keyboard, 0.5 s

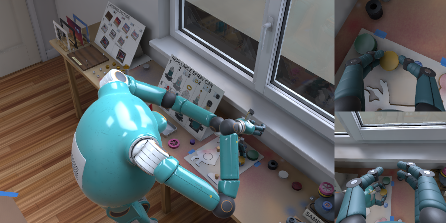R 376 1255 1275, 63 51 58, 68 0 -73, 30, tips 0 -24 146, 12 23 146, -12 23 147. L 342 1525 1317, 53 83 -18, -47 10 -88, 35, tips 0 27 145, 12 -21 145, -12 -30 147. Base. Camera 1562, -1 68 74, 100 1 0

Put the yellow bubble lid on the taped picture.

L> f9 x15 thumb 0 2 1 middle 0 -3 0
